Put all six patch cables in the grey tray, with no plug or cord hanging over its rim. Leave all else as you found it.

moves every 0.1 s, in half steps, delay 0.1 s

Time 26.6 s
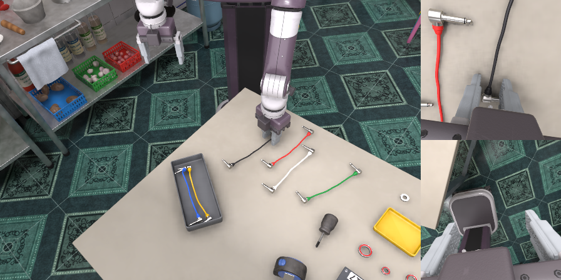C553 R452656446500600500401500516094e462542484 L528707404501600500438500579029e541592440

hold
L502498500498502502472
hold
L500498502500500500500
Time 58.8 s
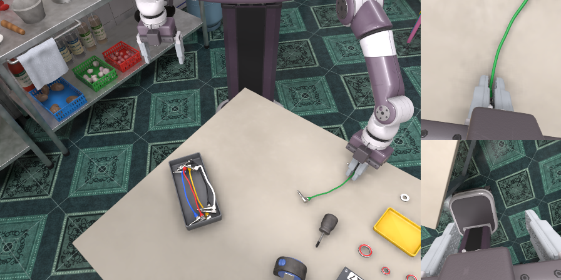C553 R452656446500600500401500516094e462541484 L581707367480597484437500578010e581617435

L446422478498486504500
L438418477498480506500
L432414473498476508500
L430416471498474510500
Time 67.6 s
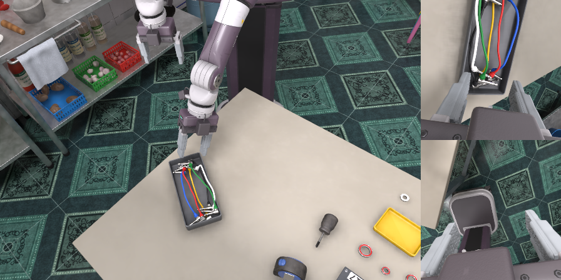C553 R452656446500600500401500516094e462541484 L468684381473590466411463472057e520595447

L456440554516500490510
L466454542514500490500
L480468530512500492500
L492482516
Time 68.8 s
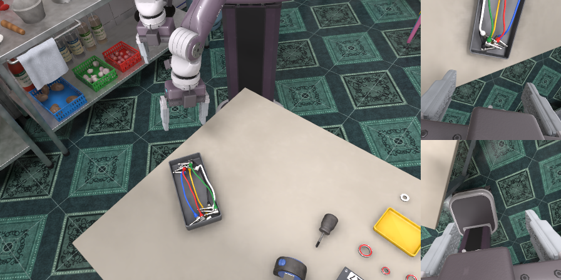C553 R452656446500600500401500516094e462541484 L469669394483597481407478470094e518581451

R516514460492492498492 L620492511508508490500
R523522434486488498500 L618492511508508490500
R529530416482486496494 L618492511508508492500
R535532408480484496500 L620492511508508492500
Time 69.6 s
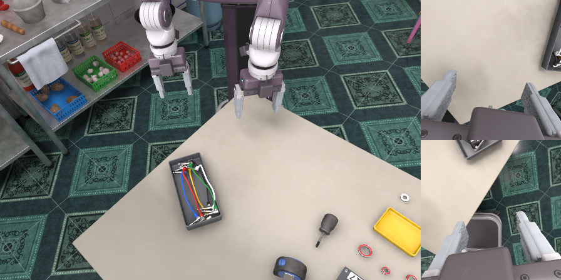C553 R461667417506598482400505498070e464555469 L519667397492599492402491481094e542562449

R535532406480484498493 L618492511508508490500
R533532406478484498500 L616494511508508490500
R533532406478484498493 L608494511508508492500
R531530406476484498500 L582494509506506494500
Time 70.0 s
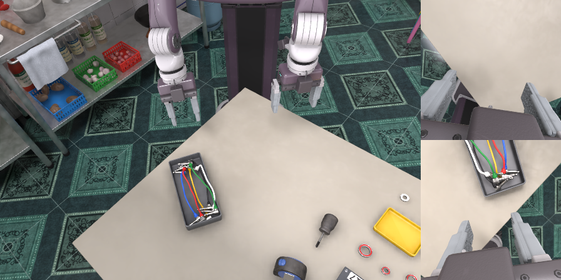C553 R468674396509595471401505486056e467568460 L544665399497600497401496487094e555558448

R531530408474484500495 L552496506504504496500
R529528418472486500500 L524496504
R523522430472490498500
R516514448472492496500 L500498502
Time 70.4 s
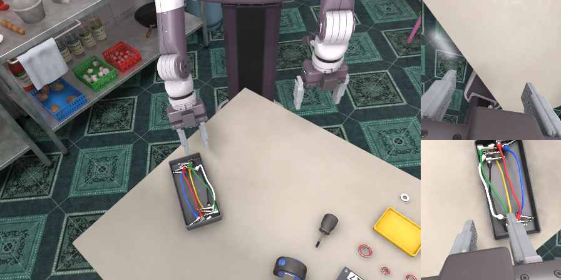C553 R475681377513589457404502474044e470583454 L556665400499600500400499490094e561557448

R510508468476494494500 L500498502
R504500486484498496500
R502498498492500498497
R500498502498500500497
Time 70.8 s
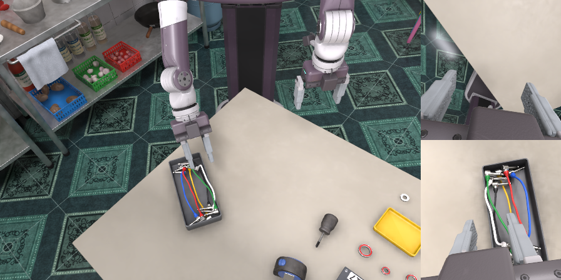C553 R477684369517582445405500470044e470593456 L556665400500600500400500490094e561557448

hold
R500498502
hold
hold
hold
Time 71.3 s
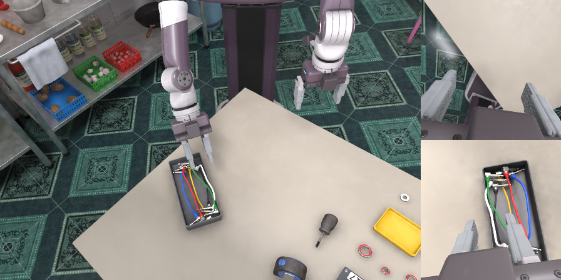C553 R477684369517581444405500470041e470594456 L556665400500600500400500490094e561557448

hold
hold
R498498504 L498498502
L496498502
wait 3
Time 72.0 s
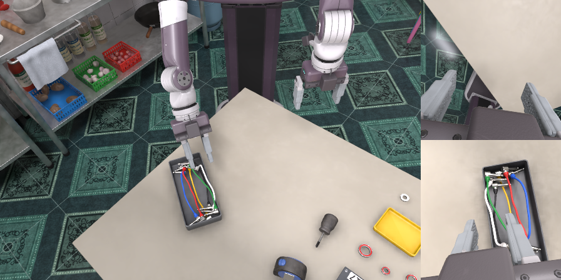C553 R477684369517581444405500470041e470594456 L556665400500600500400500490094e561557448

R504514490498500500488
R508530480500500500487
R512538474506500502500
R512536474510500502500
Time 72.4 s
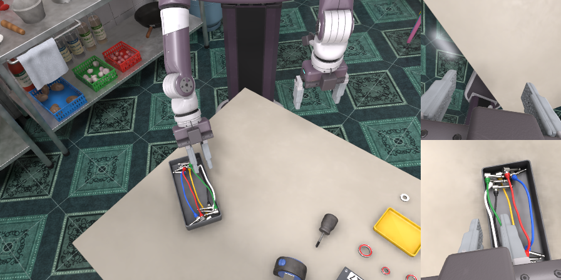C553 R478688366517582445405500470028e470597454 L556665400500600500400500490094e561557448

R508532478508500502500
R506526484
R504518488492500498500 L500498504
R502512494486500496500
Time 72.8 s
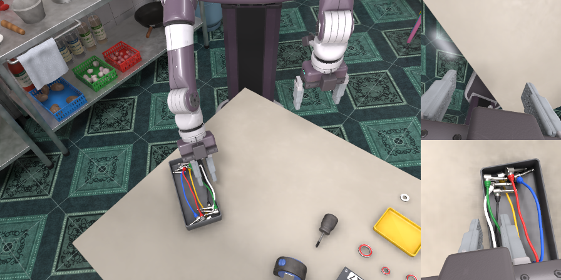C553 R480695361517584449405500469028e471606448 L556665400500600500400500490094e561557448

R500504498
hold
R500498502498500500500
R500498502498500500472
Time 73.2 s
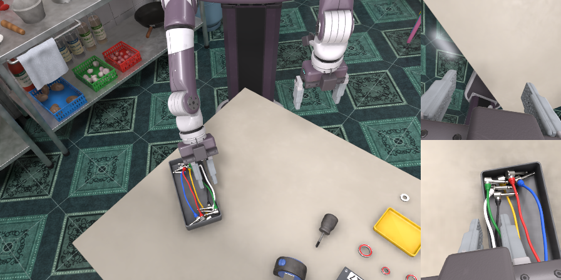C553 R480696360518581444405500469028e471610450 L556665400500600500400500490094e561557448

hold
hold
hold
L500498502
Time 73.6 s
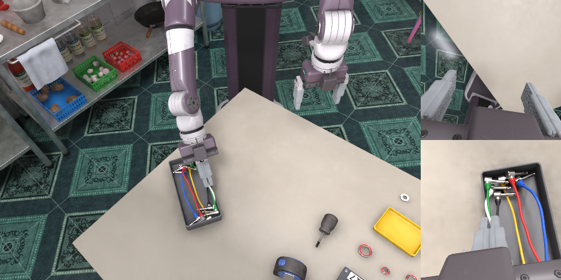C553 R480696360518581444405500469003e471610450 L556665400500600500400500490094e561557448

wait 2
R490492500
R478490498
R464494494
R458502492
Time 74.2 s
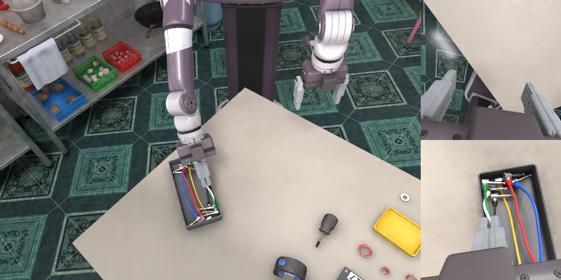C553 R478695359518581444405500469003e470610450 L556665400500600500400500490094e561557448

R464516494
R478524496
R490522500
R498512502498502500515
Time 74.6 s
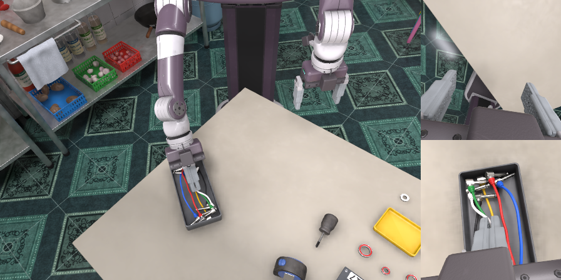C553 R471699358518581444405500469003e466616450 L556665400500600500400500490094e561557448

hold
R500498504500500500500
hold
hold
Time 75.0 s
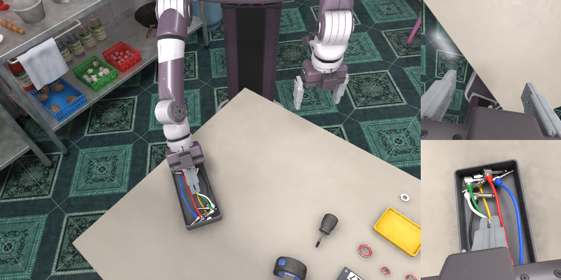C553 R471700357518581444405500470003e466618450 L556665400500600500400500490094e561557448

hold
hold
hold
R498482512
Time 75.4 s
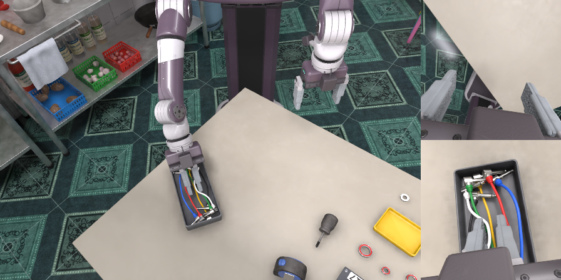C553 R471700358518581444405500470018e466618450 L556665400500600500400500490094e561557448

R494466524502500500500
R488446538510500504500
R484434552522500508517
R482430556526500510500
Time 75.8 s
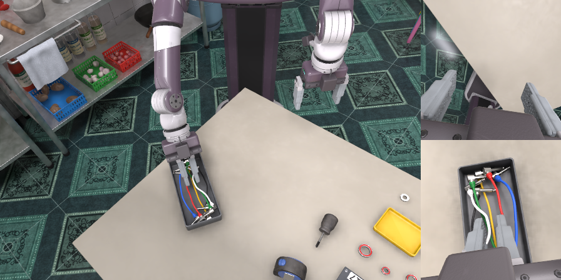C553 R469693363516584448405500470019e465608450 L556665400500600500400500490094e561557448

R483438558528500510520
R484448554530500510500
R486456548530500510518
R486460544528500512500
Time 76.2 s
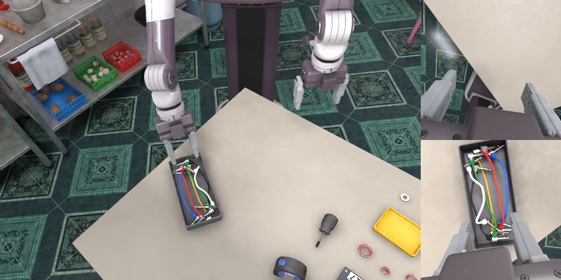C553 R466680374510593465405499470068e465587450 L556665400500600500400500490094e561557448

R486462544526500512517
R486462544524502512500
R486464542522502510506
R490472532518500508500
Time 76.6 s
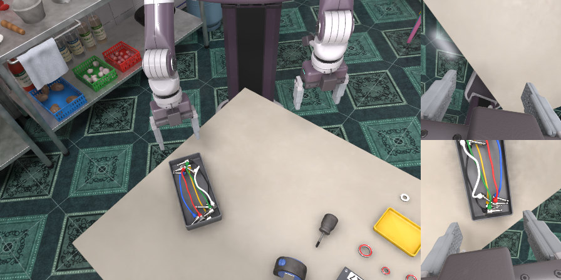C553 R463673383503598481405497470094e466579451 L556665400500600500400500490094e561557448

R492482522514500506500
R496492512
hold
hold
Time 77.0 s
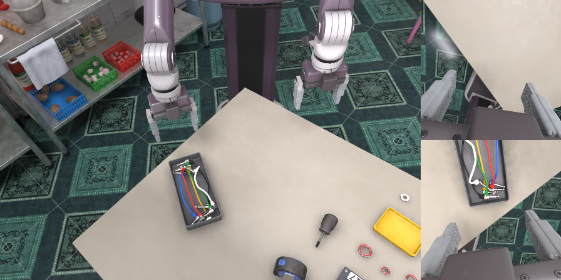C553 R462670386500599489405496470094e467576452 L556665400500600500400500490094e561557448

hold
hold
hold
hold
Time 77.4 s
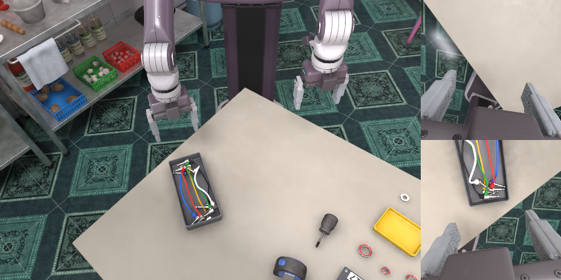C553 R462670386499599489405496470094e467576452 L556665400500600500400500490094e561557448

hold
hold
hold
hold
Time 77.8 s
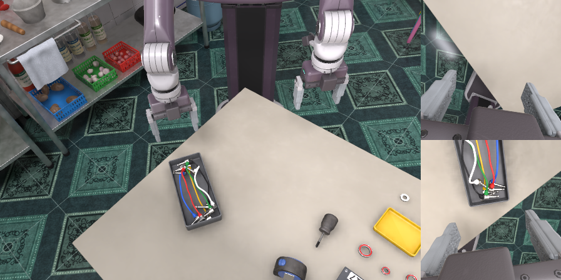C553 R462670386499599489405496470094e467576451 L556665400500600500400500490094e561557448

done
